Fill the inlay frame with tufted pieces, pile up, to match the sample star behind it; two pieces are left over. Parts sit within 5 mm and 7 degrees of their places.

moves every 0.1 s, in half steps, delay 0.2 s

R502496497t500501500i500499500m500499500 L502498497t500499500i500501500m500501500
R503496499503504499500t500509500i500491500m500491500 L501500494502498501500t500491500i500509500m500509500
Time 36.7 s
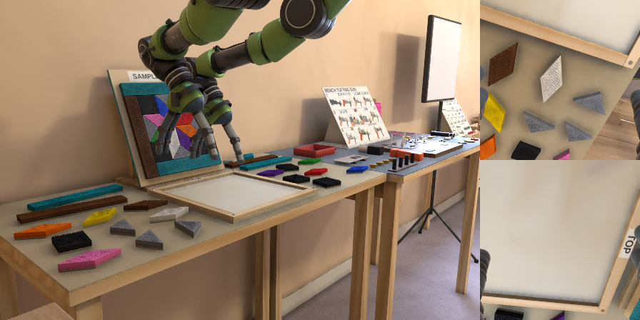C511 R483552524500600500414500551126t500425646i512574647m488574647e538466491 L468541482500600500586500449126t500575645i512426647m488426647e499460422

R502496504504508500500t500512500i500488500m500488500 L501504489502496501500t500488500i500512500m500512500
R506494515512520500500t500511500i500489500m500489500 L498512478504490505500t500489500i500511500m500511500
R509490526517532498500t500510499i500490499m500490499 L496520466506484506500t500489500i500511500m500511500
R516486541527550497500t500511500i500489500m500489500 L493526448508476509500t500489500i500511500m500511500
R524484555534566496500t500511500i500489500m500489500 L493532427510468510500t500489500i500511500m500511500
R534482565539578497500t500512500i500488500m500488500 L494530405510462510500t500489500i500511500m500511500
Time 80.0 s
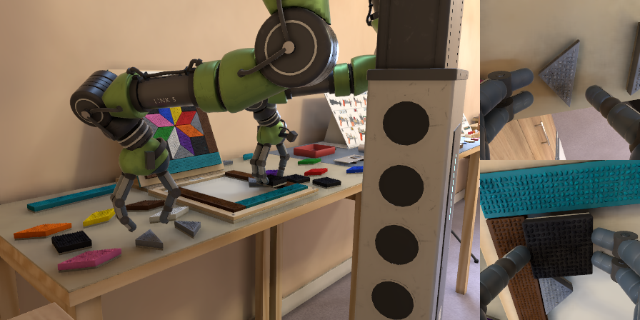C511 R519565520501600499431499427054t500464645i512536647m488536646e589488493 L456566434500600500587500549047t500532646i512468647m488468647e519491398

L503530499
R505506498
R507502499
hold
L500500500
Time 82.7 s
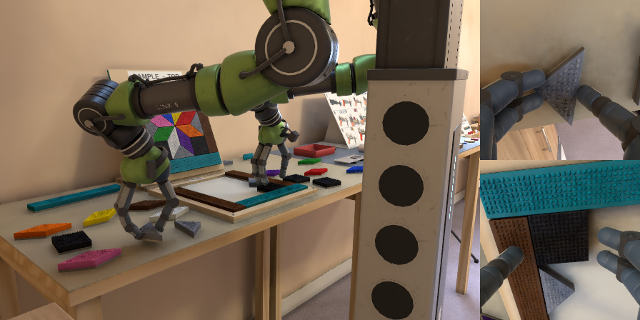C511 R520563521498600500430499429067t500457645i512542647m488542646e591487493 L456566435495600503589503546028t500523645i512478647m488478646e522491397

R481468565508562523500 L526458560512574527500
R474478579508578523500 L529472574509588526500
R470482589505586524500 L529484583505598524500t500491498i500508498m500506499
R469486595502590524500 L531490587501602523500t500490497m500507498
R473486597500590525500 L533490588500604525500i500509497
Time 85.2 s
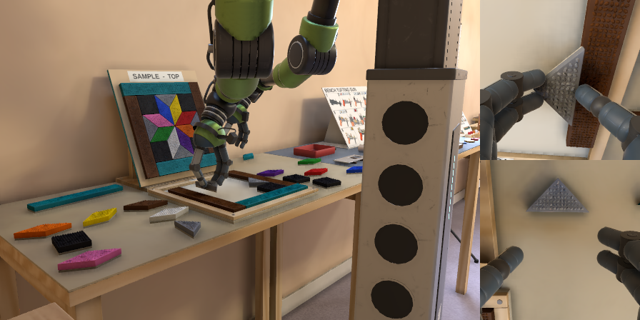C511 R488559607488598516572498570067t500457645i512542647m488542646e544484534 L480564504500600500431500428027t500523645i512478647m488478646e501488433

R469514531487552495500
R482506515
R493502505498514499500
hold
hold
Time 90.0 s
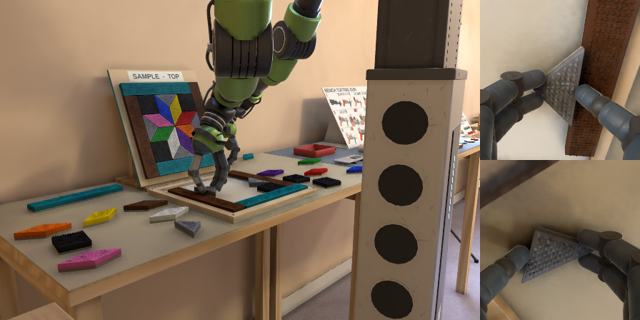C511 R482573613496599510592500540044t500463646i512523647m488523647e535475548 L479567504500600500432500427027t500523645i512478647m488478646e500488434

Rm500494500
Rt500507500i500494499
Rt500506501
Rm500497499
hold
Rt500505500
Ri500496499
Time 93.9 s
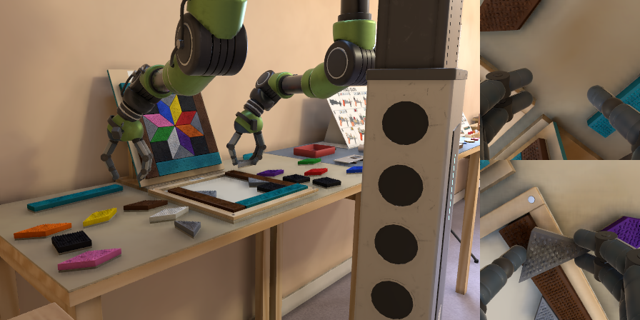C511 R503563559496599510591499541043t500460646i512521648m488520648e568492486 L421560506502600499402502519049t500534645i512467646m488468647e483485434

R512500332 L378504505503560502500
R523504334 L408504503503544502500
R534506342 L440502501503530502500
R547510356
R548510382
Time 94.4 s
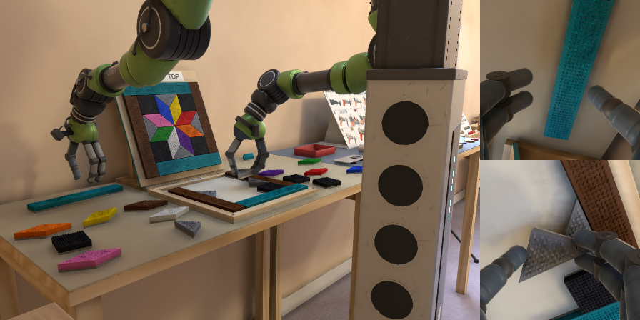C511 R505563527496599511591499541043t500460646i512521648m488520648e591485476 L397562507501600499418501557049t500534645i512467646m488468647e468478439

R542510413
R529506445 L500498500
R515504469
hold
hold
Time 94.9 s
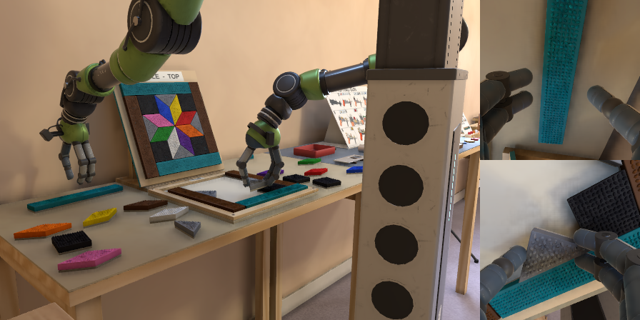C511 R513565507496599510591499541043t500460646i512521648m488520648e608478483 L394562507500600500421500561049t500534645i512467646m488468647e466477440

R502500497
hold
hold
hold
hold
R503500499
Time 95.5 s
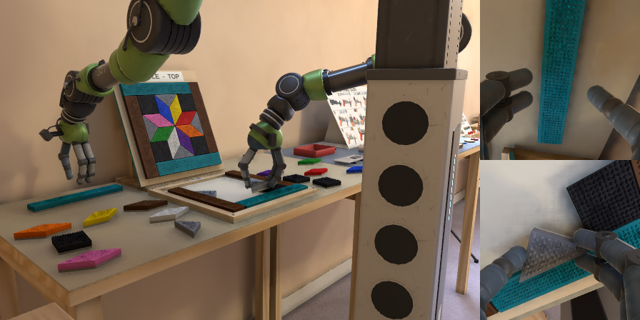C511 R513565506496599510591500541043t500460646i512521648m488520648e608478483 L394562507500600500421500561049t500534645i512467646m488468647e466477440

hold
R503502499
hold
R501500498
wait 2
R498498496 L509504505
R496498495 L516508512499502502500
R493500496501500498500 L522518517499504502500
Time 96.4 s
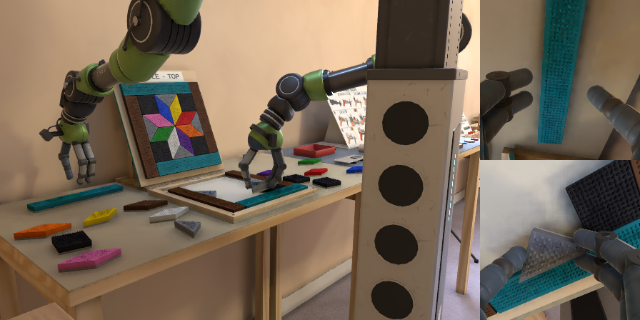C511 R513565506496599510591500541043t500460646i512521648m488520648e608478483 L394562507500600500421500561049t500534645i512467646m488468647e466477440

R495502497503500495500 L523524520
R497508498503500490500 L517532514500504500500
R498510496505500487500 L509536508
R498512496504500489500 L503538502
R499508497505500491500 L503534499
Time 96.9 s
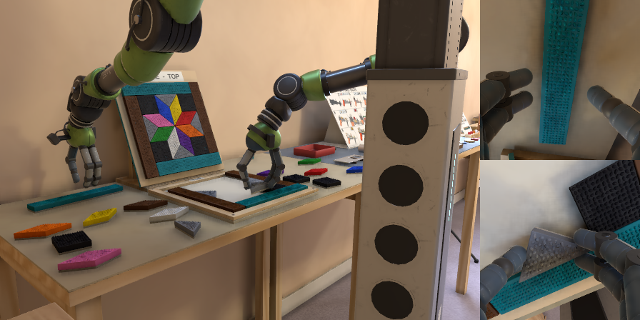C511 R512566506499599511591496541043t500460646i512521648m488520648e607480487 L397566510500600499422500563049t500534645i512467646m488468647e466475443

R501506498503500495500 L501526498
R502504497 L502520497
hold
R503502495
hold
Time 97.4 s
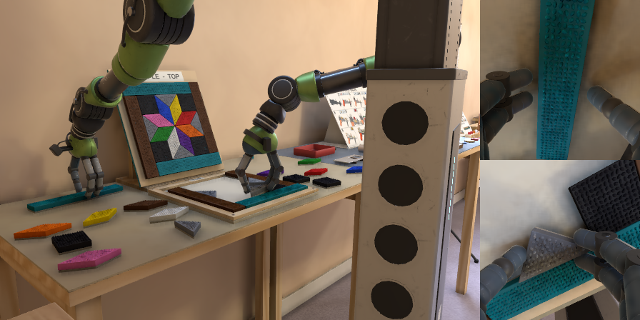C511 R512567506504599514591491541043t500460646i512521648m488520647e605481489 L397572511500600499422500563049t500534645i512467646m488468647e462471447

hold
hold
Rt500503500i500498500m500498500 Lt500495500i500504500m500505500
Rt500499500i500499500m500499500
Rt500498500i500502500m500502500 Li500504500m500505500
Rt500497500i500503500m500503500 Lt500495500i500504500m500505500
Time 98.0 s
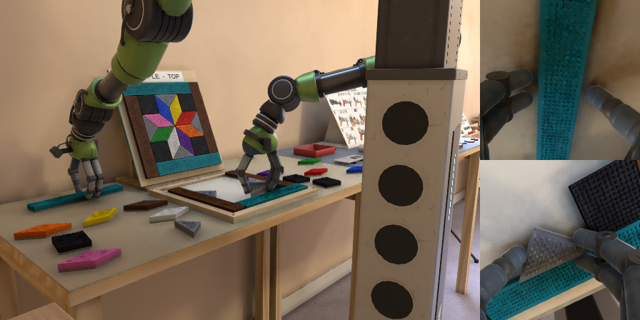C511 R512567506504599514591491541044t500460646i512521648m488520647e605481490 L397573511500600500422500563046t500532645i512469646m488469647e462471447

Rt500497500i500505500m500505500 Lt500495500i500504500m500505500
Rt500493500i500513499m500514500 Li500504500m500505500
Rt500490499i500524498m500525499 Lt500501500i500504500m500500499
R503500499t500493499i500525497m500527498 Lt500498499i500501500m500502499
Rt500499499i500512499m500517499 Lt500494498i500503499m500505498
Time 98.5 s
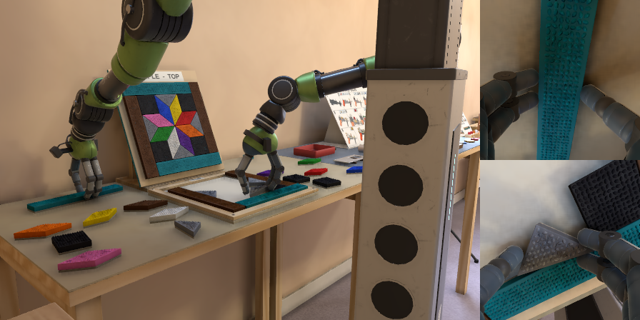C511 R512567506504599513591491541057t500454646i512529647m488527647e606481490 L397573510500600500422500563036t500527646i512473646m488474647e462471447

Rt500504500i500502500m500503500 Lt500489497i500505498m500508498
Rt500506500i500496501m500496501 Lt500489497i500506498m500509498
Rt500505500
Lt500491498i500507499
Rt500502500
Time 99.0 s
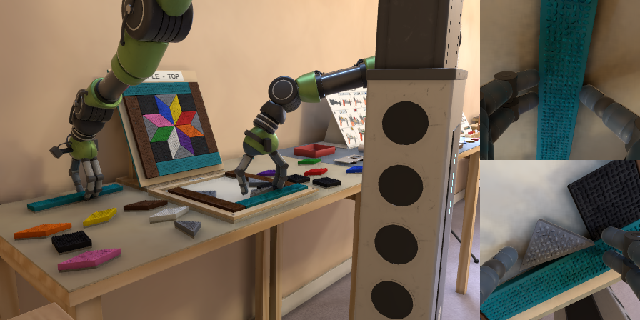C511 R512568506504599513591491541074t500454646i512544646m488545646e606481490 L397573511500600500422500563035t500526645i512474646m488474646e462471447

R501494498 L501492498
R501486498 L501478498
R499476502 L506460494
R494466510 L514442487
R485462531500496500500 L535438471500502500500
R476466558497492501500 L558446450
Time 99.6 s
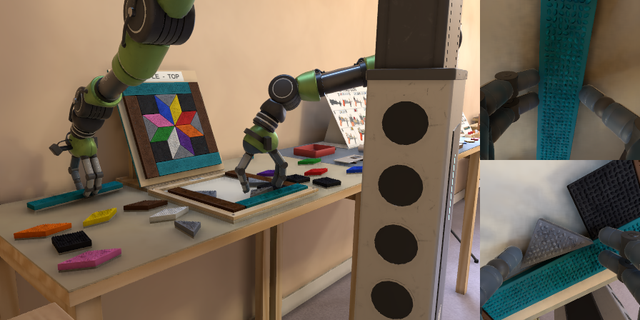C511 R512565506504599513591491541070t500456646i512543647m488543647e606480489 L397569510500600500422500563034t500526645i512474646m488474646e466475443

R470476589495488502500 L589462433500504500500
R474486619495486502500 L617480419500506500500
R488494638495484502500 L640492423500506500500
R510496648495484502500 L656498435498506499500
R538498648495486502500 L665500460498506499500
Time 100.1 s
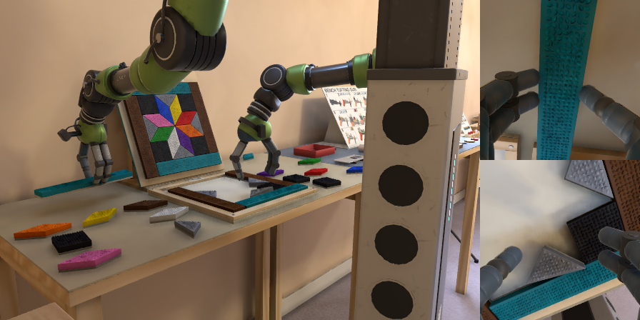C511 R507561520503599511588493547070t500456646i512543647m488543647e591485478 L411561500499600500424499565034t500526645i512474646m488474646e485488425

R566498639495488502500 L670500488
R594498622496488500500 L667500521498504499500
R616500600498490499500 L659500556500504500500
R634500571498490499500 L645500584
R647500542498492499500 L628500611501504498500
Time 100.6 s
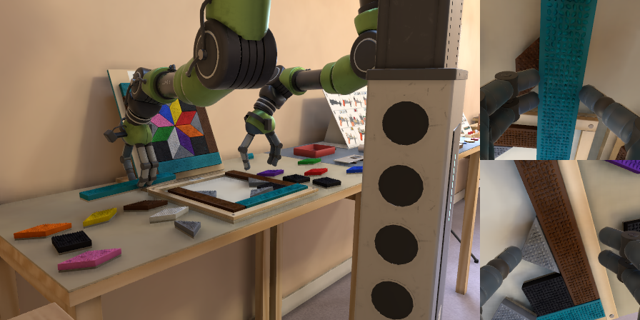C511 R517560547500600507583496555070t500456646i512543647m488543647e570490478 L443561496499600499426500567034t500526645i512474646m488474646e500492411

R653498510499494497500 L608500630
R653500481499494497500 L590504645
R644502457 L572508649501502498500
R627506441 L554512643
R600508437 L538512620
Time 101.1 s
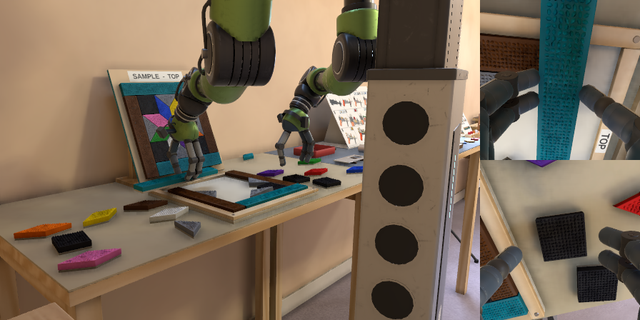C511 R544560554499600506580497559070t500456646i512543647m488543647e560490475 L465562520500600499427500569034t500526645i512474646m488474646e498489428

R571506444498500496500 L521512588
R544504458 L512508555
R524502474 L505504528
hold
hold
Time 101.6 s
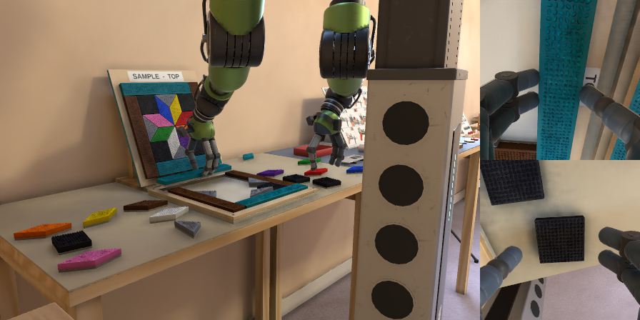C511 R561561545499600506580498560070t500456646i512543647m488543647e552488470 L471564540500600499428501569034t500526645i512474646m488474646e497482448

hold
hold
hold
R500506500498502499500 L501500498499500502500
R500512500494504499500 L501500498498502503500
R500526500491506500500 L502504497
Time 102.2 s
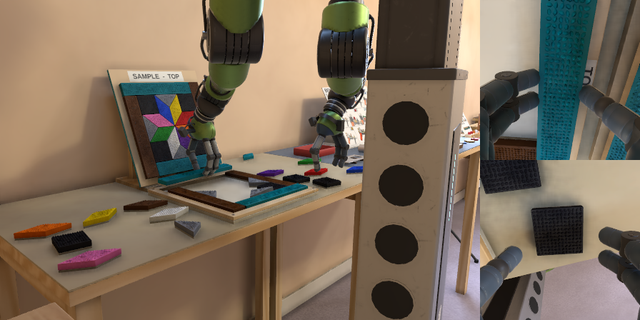C511 R562562544500600505580497560070t500456646i512543647m488543647e552488470 L471565541500600499428500569034t500526645i512474646m488474646e497481448

R500534500491506500500 L502506497
R500542500 L502510497
R500544500 L501512498
R499538497 L504512498
R500530496 L506512497
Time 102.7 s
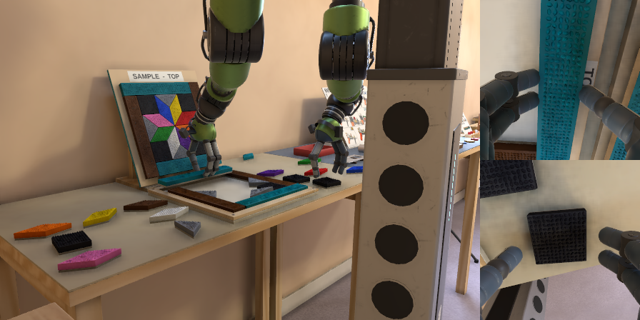C511 R562568544500600500582500557070t500456646i512543647m488543647e554489474 L471566541499600499428500570034t500526645i512474646m488474646e497481449

L506512497500498500500
L505512496
R501502498 L501508498
L499506497
L497504498i500508498m500508499
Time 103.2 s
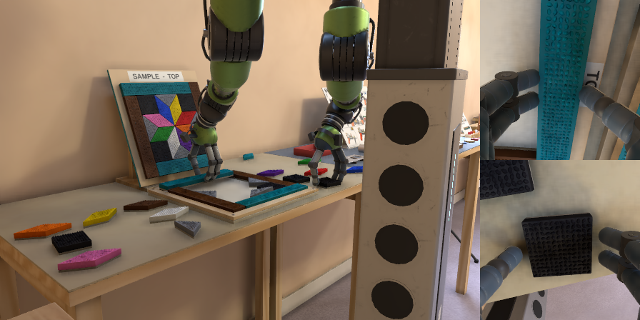C511 R562572544501600500582500557070t500456646i512543647m488543647e554489475 L472569541499600498428500569034t500526645i512474646m488474646e497480451

hold
hold
hold
hold
hold
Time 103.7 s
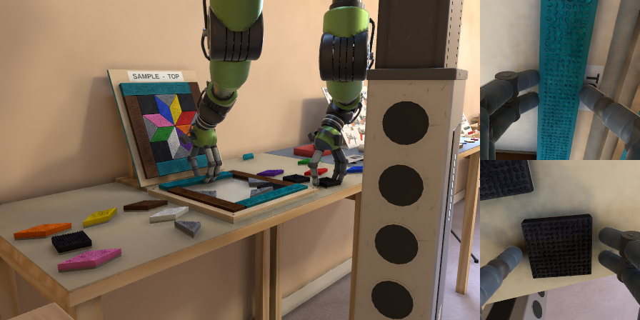C511 R562573544501600500582500557070t500456646i512543647m488543647e554489475 L472570541499600498428500569034t500526645i512474646m488474647e497480451

hold
L500498496
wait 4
Rt500505500i500495500m500495500 Lt500496499i500504499m500504499
Lt500499500i500501500m500501500
Rt500505500i500495500m500495500 Lt500502500i500498500m500498500
Rt500505500i500495500m500495500 Lt500503500i500497500m500497500
Rt500505500i500495500m500495500 Lt500504500i500496500m500496500
Rt500505500i500495500m500495500 Lt500508500i500492500m500492500
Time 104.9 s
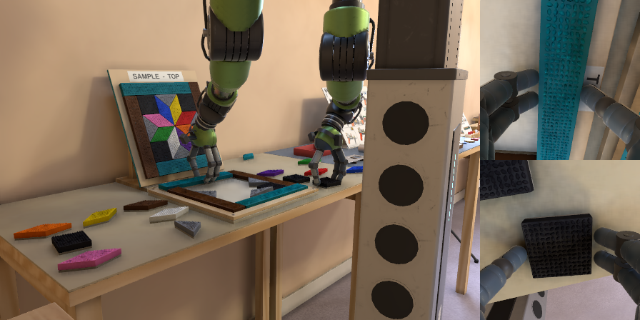C511 R562573544501600500582500557059t500462646i512538647m488538647e554489475 L471570541499600498428500569038t500528645i512472647m488473647e497480451

Rt500501500i500499500m500499500 Lt500514500i500486500m500486499
Rt500504499i500497499m500497499
Rt500509498i500494499m500494499
Rt500511498i500492499m500492499 Lm500496500
hold
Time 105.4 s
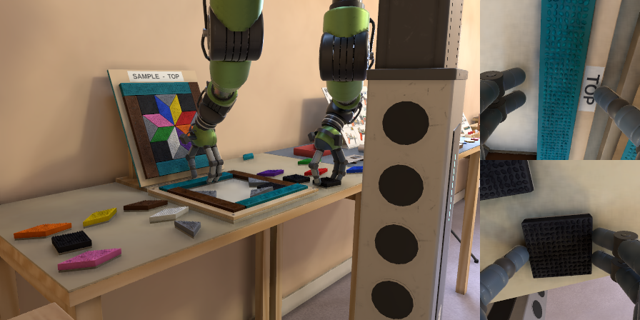C511 R562572544501600500582500557055t500464645i512536647m488536647e554489475 L471570541499600498428500569066t500542645i512459647m488459646e497480451

Ri500491499m500491499
R501492498 L499494497
R501480498 L499482497
R496464500 L498468492500498500500
R486448501 L494452483500494500500
R466444508500498500500 L485450462500486500500
R438452516500494500500 L471456433500476500500
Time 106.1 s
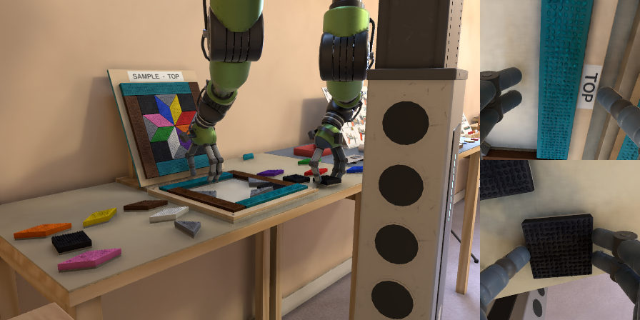C511 R561569544500600500582500557054t500464645i512536647m488536647e554489474 L471567541499600498427500569068t500543645i512458647m488457647e497481448

R406468520500492500500 L455470401500466500500
R375482521500490500500 L441484373500456500500
R356490511499488502500 L432492356500448500500
R344496495499488502500 L428498347500444500500
R345498470501488503500 L426498343500442500500
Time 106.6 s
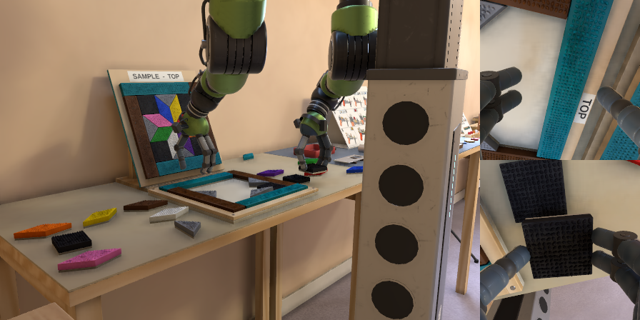C511 R546562548502600500579499561054t500464645i512536647m488535647e562489474 L464560525499600499416500554068t500543645i512458647m488457647e497488431

R352498444501490503500 L427500341500442500500
R364498419501490503500 L427500341500442500500
R378498399500490504500 L427500341499442502500
R393500380500490504500 L427498341499442502500
R407500367498492503500 L427498341499444502500
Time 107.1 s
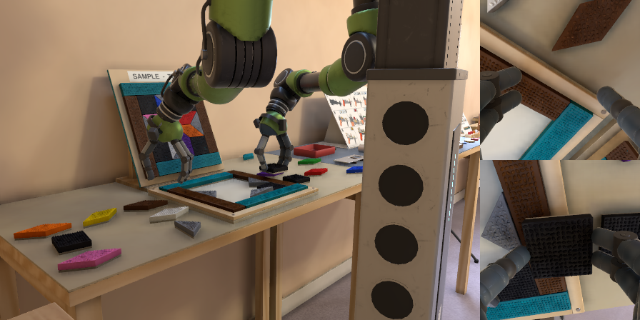C511 R517562540502600500574498567054t500464645i512536647m488535647e573490479 L450560495500600499402500518068t500543645i512458647m488457647e500492412

R421500359498492503500 L427498341499444502500
R432502351498492503500 L427500341499442502500
R445506354 L426500343499442502500
R456510363499494502500 L426502343499442502500
R469510384499496502500 L429504349499444502500
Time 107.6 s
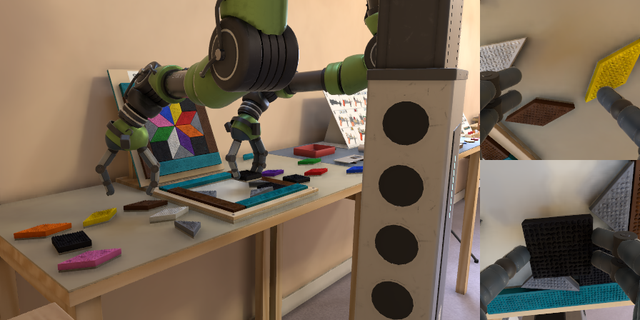C511 R500562514502600500570499571054t500464645i512536647m488535647e586488485 L435560464500600500402500479068t500543645i512458647m488457647e506493401

R479510412499496502500 L435506360499450502500
R489508443 L446506384499458502500
R494506469 L460506413499468502500
R499502486 L474504444499480502500
hold
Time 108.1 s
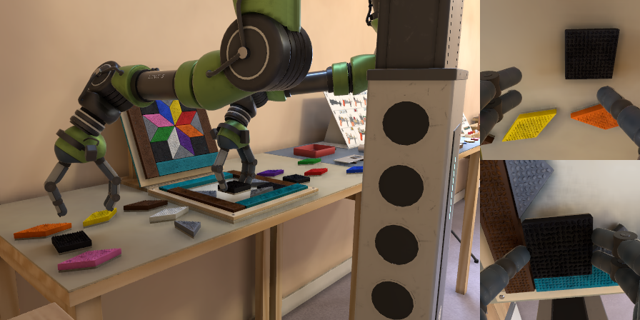C511 R495564495501600501568499573054t500464645i512536647m488535647e589488494 L423561437500600501415501447068t500543645i512458647m488457647e510492400

R501500498499500502500
hold
hold
hold
hold
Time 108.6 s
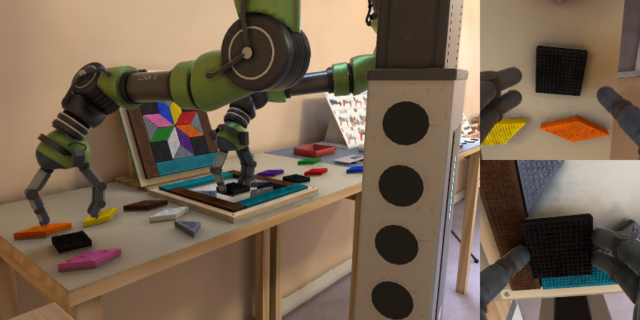C511 R494564494501600500568500573054t500464645i512536647m488535647e589488494 L420561432500600500419500442068t500543645i512458647m488457647e509492401

hold
R503498499 L502500501
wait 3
R501502498 L502506501
R501506498503500499500 L500514500
R501508498 L500526500
R503510499 L500536500
R503512499 L500544500
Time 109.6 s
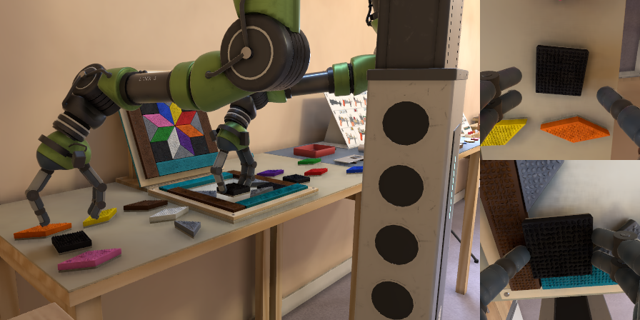C511 R495565494501600501568499573054t500464645i512536647m488535647e589488494 L420563432500600500419500442068t500543645i512458647m488457647e509492401

R503512499 L502546501
R501510498 L503540499
R500508496 L503530499500500500500
R501504494 L501518498
R501502494
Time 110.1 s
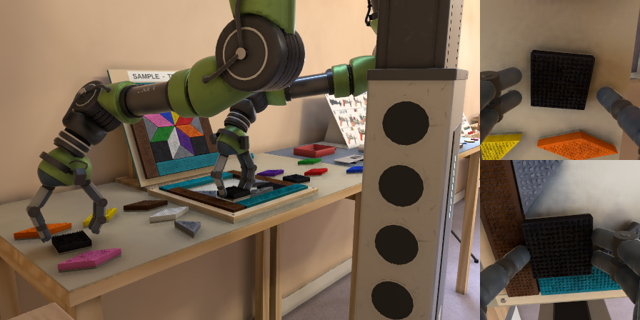C511 R495567494501600501568498573054t500464645i512536647m488535647e589488494 L420571433500600500419500442068t500543645i512458647m488457647e507493402

hold
hold
hold
Rt500505499i500496499m500496499 Lt500495500i500505500m500505500
Rt500501500i500499500m500499500
Rt500498500i500502500m500502500 Lt500495500i500505500m500505500
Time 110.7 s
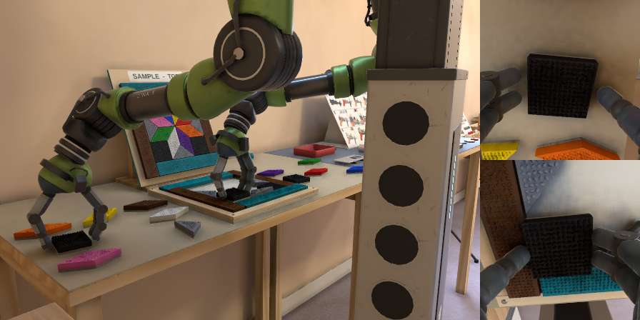C511 R495567493501600501568499573055t500464645i512536647m488536647e589488495 L420573432500600500419500442067t500542645i512458647m488458647e507493402

Rt500497500i500503500m500503500 Lt500495500i500505500m500505500
Rt500496500i500504500m500504500 Lt500495500i500505500m500505500
Rt500494500i500505500m500505500 Lt500499500i500505500m500505500
Lt500498500i500501500m500501500
Lt500494499i500504499m500503499
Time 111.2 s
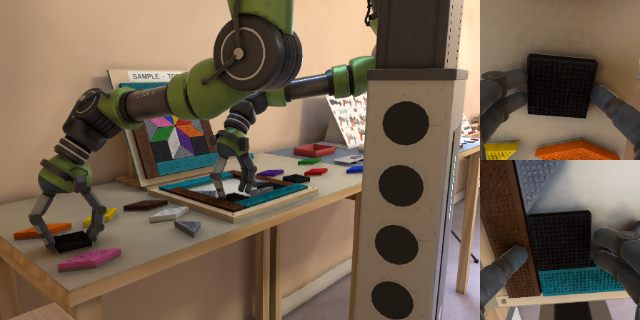C511 R495567493501600501568499573063t500459645i512540647m488540647e589488495 L420573432500600500419500442056t500537645i512464647m488464647e507493402

Lt500489498i500506499m500506499
Lt500489498i500507499m500507499
R501494498 L503492499i500508499m500508499
R503486499 L503480499t500490499i500509499
R502476504 L504464505
R503466515 L509448512
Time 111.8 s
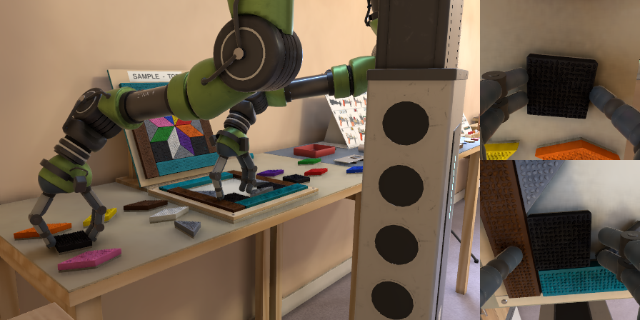C511 R495567493501600501568499573069t500456645i512542647m488542647e589488495 L420572432500600500419500442054t500536645i512464647m488464646e507493402

R504462541500502500500 L519446531500498500500
R509468574500504500500 L535452556500496500500
R517478608500506500500 L550468586500494500500
R527488639499508502500 L564482610500492500500
R544494658500508500500 L573492626500492500500
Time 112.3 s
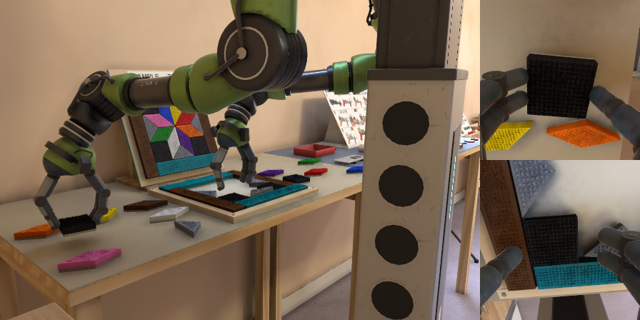C511 R495561500501600501569499572069t500456645i512542647m488542647e588488490 L423563438500600500419500441054t500535645i512464647m488464646e508492401

R562498663500508500500 L579498637501492498500
R581500658500508500500 L580498639501492498500
R600500648500508500500 L582498640501490498500
R620502632501510498500 L582498640501490498500
R639502615503510499500 L583500641501490498500
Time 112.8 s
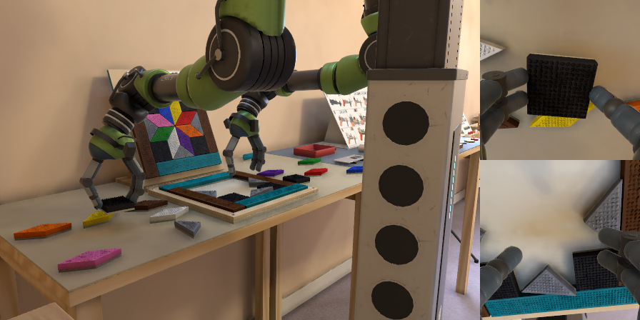C511 R505560530500600499573501568069t500456645i512542647m488542647e576490481 L437562463499600500423499437054t500535645i512464647m488464646e501493407

R648504593501510498500 L583500641501492498500
R646506571501508498500 L584498640501492498500
R626506549501506498500 L582498639501492498500
R596506529 L582500639501490498500
R563504515 L578504634501492498500
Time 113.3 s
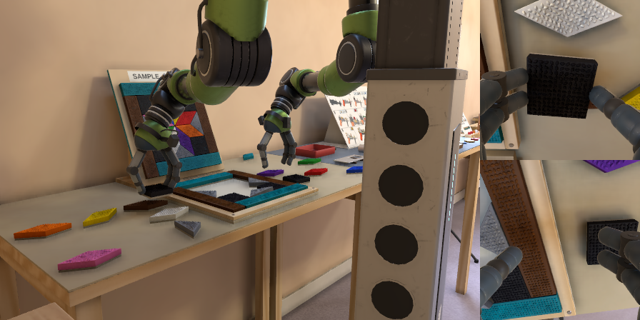C511 R530561551498600499577502564069t500456645i512542647m488542647e564491480 L452562490499600500427499432054t500535645i512464647m488464646e496490426

L572508624501492498500
R515502502 L560508601501494498500
L545508574
L530504545
L515502522500498500500
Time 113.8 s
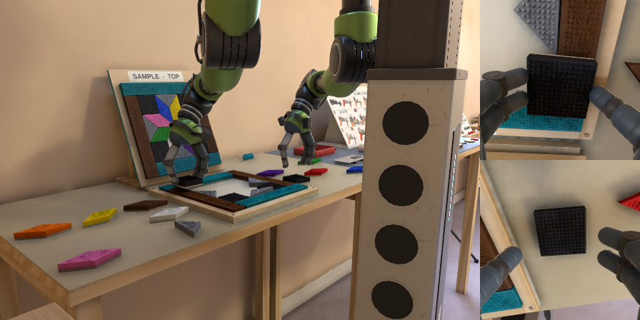C511 R540562554499600500578501563069t500456645i512542647m488542647e562491480 L466564515500600499430499428054t500535645i512464647m488464646e495481449

hold
hold
hold
hold
R501504498500502500500 L500500496501500498500
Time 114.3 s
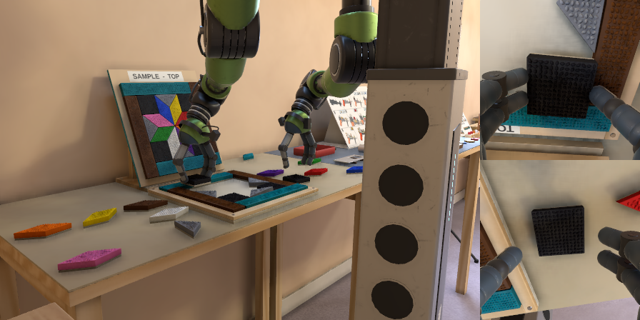C511 R540562554499600500578501563069t500456645i512542647m488542647e562491480 L468564519500600499431499427054t500535645i512464647m488464646e495478453

R502512497 L498502495
R500524496 L498504495
R500534496501502498500 L500508496
R500540496 L500510496
R501542498 L501510498
R501536498500500500500 L499510497
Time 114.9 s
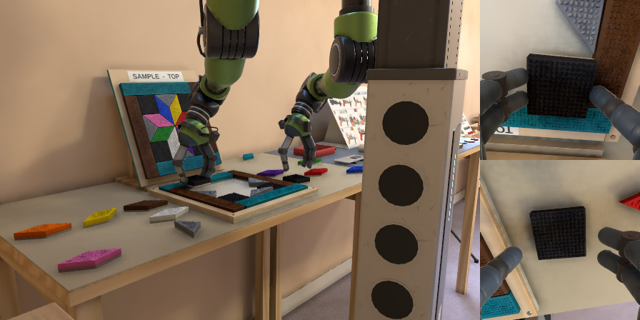C511 R540566554500600500579500562069t500456645i512542647m488542647e562491481 L468565519501600500431500427054t500535645i512464647m488464646e495478453

R501528498 L498508496
R501518498 L498506496
L498502496
R500502496 L498500496
hold
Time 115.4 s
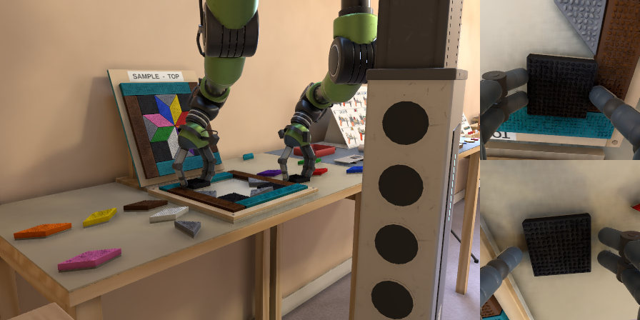C511 R540572554500600500579500562069t500456645i512542647m488542647e562491483 L468567519501600500431500427054t500535645i512464647m488464646e494478454

hold
hold
R501498498
hold
hold
L500498496
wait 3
Rt500505500i500496500m500496500 Lt500493499i500507499m500506499
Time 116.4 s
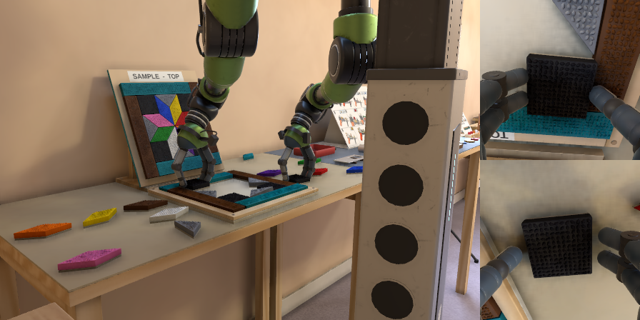C511 R540572554500600500579500562069t500456645i512542647m488542647e562491482 L468567519501600500431500427054t500535645i512464647m488464646e494478453

Ri500495500m500495500 Lt500498500i500502500m500502500
Rt500505500i500495500m500495500 Lt500501500i500499500m500499500
Rt500505500i500495500m500495500 Lt500502500i500498500m500498500
Rt500505500i500495500m500495500 Lt500503500i500497500m500497500
Rt500505500i500495500m500495500 Lt500504500i500496500m500496500
Rt500501500i500499500m500499500 Li500497500m500497500
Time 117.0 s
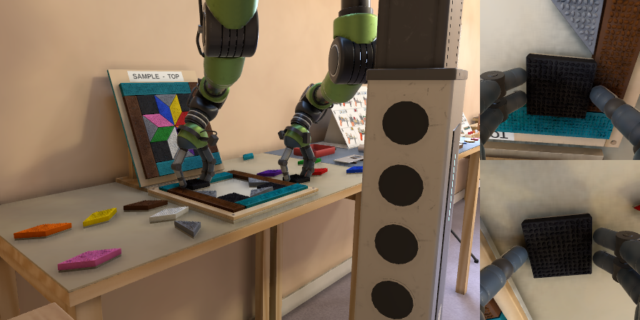C511 R540572554500600500579500562058t500462645i512537647m488537647e562491482 L468567519501600500431500427058t500537645i512462647m488462647e494478453

Rt500505499i500497499m500496499 Lt500503500i500499500m500499500
Rt500509499i500494499m500493499 Lt500502500
Rt500511498i500492499m500492499
R501496498i500492499m500492499
R501486498i500491499m500491499 L499490497
R499472497 L500480496
R491456495 L502468485
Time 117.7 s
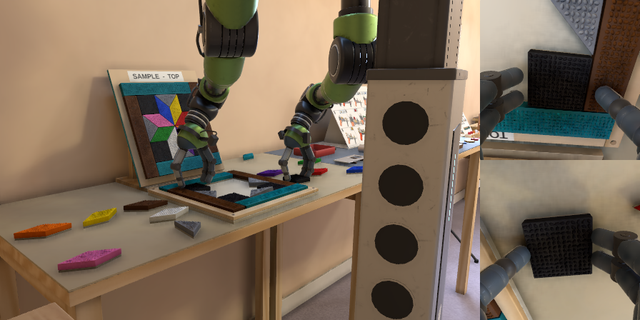C511 R540572554500600500579500562054t500464645i512536647m488536647e562491482 L468567519501600500431500427065t500541645i512459647m488459647e494478453

R477446492500498500500 L502462471
R450448488500496500500 L507464439500504500500
R420458482500492500500 L508472408500506500500
R390474479500490500500 L513484372500508500500
R368486474500490500500 L514492345500510500500
